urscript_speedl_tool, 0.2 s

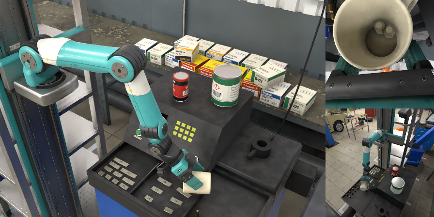R 118 908 816, 71 67 -21, 14 16 98, 76. Camera 1021, 0 59 80, 100 1 0

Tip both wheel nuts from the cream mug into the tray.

speedl(in_tool([0.061, -0.045, 0.015, 0.03, -0.35, 0.70]), a=5)
rq_move(76)
